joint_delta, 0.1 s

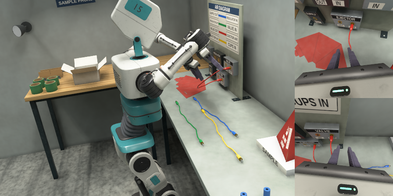R joints 125 3 -108 87 -93 82 -80, 557 -1 237, 61 -18 -77, -30 -95 -2, 32. L joints 118 40 -118 117 73 -74 -90, 522 206 117, 49 16 -86, 22 -97 -5, 32. Torso joints 366. Base. Camera -302 -1452 795, 24 89 -39, 94 -31 -12

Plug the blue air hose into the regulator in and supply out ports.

R507553481565508529569500 L500451499523501436642500 B500500500
